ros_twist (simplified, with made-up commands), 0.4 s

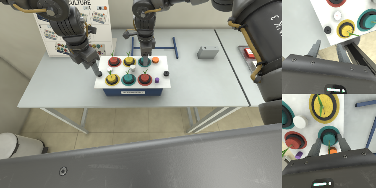R 588 -86 963, 0 -1 -100, 100 -3 0, 52. L 499 160 1022, 0 0 -100, -67 -74 0, 52. Base. Camera 116 -8 1444, 49 -6 -87, -12 -99 0

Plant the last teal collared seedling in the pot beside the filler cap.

right_twist: {linear: {x: -0.001, y: 0.000, z: 0.080}, angular: {x: 0.00, y: 0.00, z: 0.00}}
right_gripper: {position: 0.052}
left_twist: {linear: {x: 0.000, y: 0.000, z: 0.000}, angular: {x: 0.00, y: 0.00, z: 0.00}}
left_gripper: {position: 0.052}
cmd_vel: {linear: {x: 0.000, y: 0.000}, angular: {z: 0.000}}
